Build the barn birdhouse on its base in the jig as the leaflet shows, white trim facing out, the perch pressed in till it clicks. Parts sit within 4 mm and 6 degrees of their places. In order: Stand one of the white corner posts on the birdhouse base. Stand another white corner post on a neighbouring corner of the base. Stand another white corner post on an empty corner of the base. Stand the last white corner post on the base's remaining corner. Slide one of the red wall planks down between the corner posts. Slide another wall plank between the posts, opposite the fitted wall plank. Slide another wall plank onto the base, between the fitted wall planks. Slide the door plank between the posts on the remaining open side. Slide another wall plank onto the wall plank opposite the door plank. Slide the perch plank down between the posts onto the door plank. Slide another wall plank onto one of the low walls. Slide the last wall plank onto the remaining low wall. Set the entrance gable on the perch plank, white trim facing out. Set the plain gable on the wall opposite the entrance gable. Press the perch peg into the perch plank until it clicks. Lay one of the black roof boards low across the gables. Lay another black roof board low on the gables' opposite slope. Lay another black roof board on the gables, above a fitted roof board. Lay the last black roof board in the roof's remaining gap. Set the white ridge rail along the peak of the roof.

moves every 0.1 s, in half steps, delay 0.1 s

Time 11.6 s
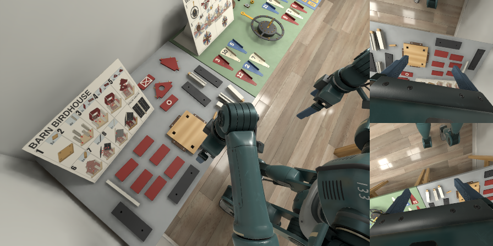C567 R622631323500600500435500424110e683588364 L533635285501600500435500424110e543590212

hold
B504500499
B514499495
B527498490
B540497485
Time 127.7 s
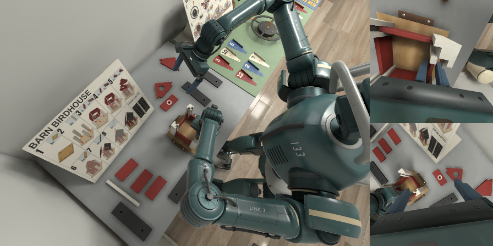C567 R513652356463591480455501589109e593595411 L537696312500600500580500440020e521612246

L500494500
L500486500
L500476500e502482496
L500468500e504476497
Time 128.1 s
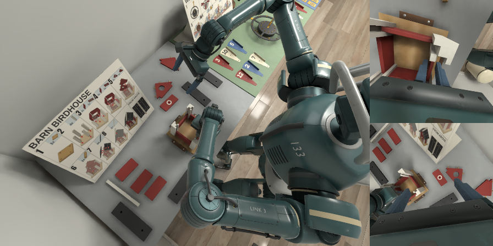C567 R513652356463591480455501589109e593595411 L538694312500600499580499440020e521612245

Re500494496 L500468500
L500472500
L500480500
L500488500
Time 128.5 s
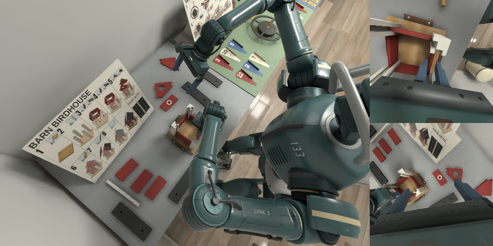C567 R513652356463591480455501589109e594594411 L537687312500600500580500440020e522607244

R500500500
hold
hold
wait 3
R491510477500496500460 L509478493
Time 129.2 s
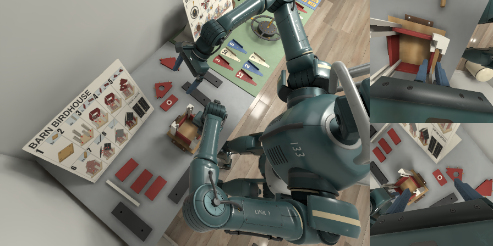C567 R513652356463591480455501589109e594594411 L537686312500600500580500440020e522606244

R482522449500492500460 L520454484
R475530426502488498460 L524436471500502498500
R468536413502486498460 L522430454
R467542409500486500500e426496444 L508440435
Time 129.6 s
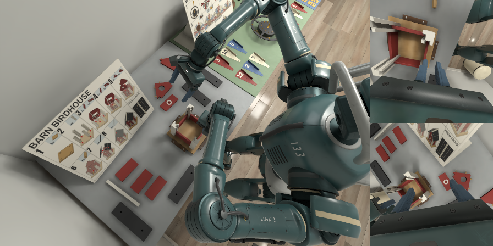C567 R509657344465591479449500586083e585593406 L542675308501600500579499439020e523601240

R467544409498488500500 L494458419
R467542409498488500500 L481474411
R465542409500486500500 L473486412e519500400
R465542411500486500500 L473494424e521502416
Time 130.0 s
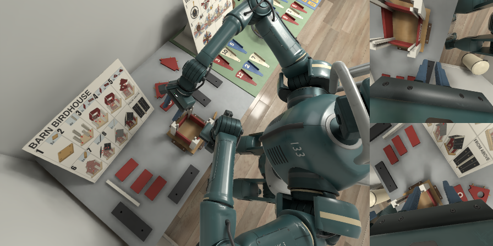C567 R501666324468591475440501580057e569594393 L540667290501600500579499439020e525597221

R465544411498486500500 L477498441498498500500
R465544411498486502500 L482500464
R465544411500486502500 L490500481
R465544413500486502500 L497500492
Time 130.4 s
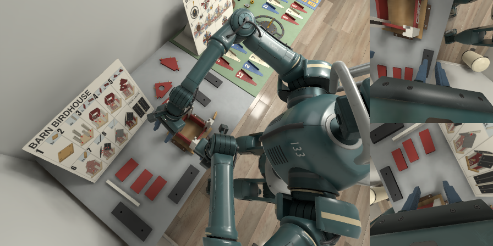C567 R493676304471591471432502573057e556601377 L535666279501600500580499440020e529598206

R465544413500486502500
R465544413500486502500
R466544415500486502500 L500500500
R471540428500488502500
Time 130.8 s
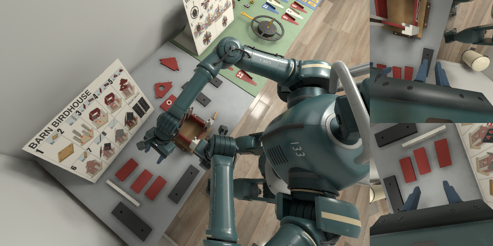C567 R486686284474591468424501565057e547613359 L535666278501600499580499440020e529598205

R477530445500492502500
R484520466500494502500
R490512483
R495504493
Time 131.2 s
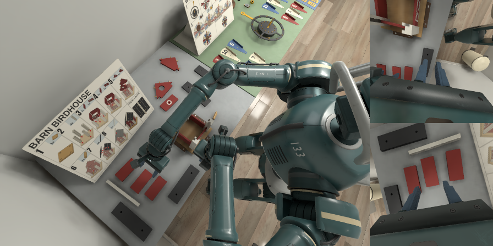C567 R482692273476591467420501560057e545622345 L535666278501600499580499440020e529598205

hold
hold
hold
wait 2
R498510498
